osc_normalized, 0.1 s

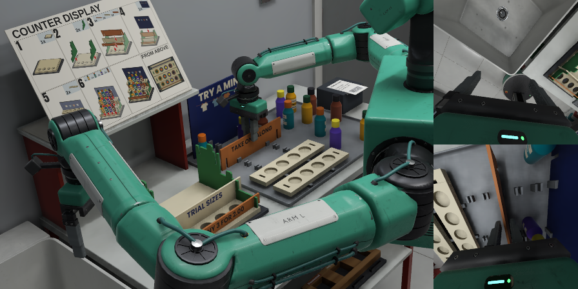R 551 -448 66, -1 0 -100, 90 -44 -1, 20. L 617 343 259, 0 0 -100, 0 -100 0, 110. Base. Camera 35 1181 939, 32 -83 -46, -94 -32 -8

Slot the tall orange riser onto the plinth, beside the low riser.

[-0.002, 0.002, -0.017, 0.000, 0.000, 0.000, 0.63, 0.000, 0.000, 0.000, 0.000, 0.000, 0.000, -1.00, 0.000, 0.000, 0.000]
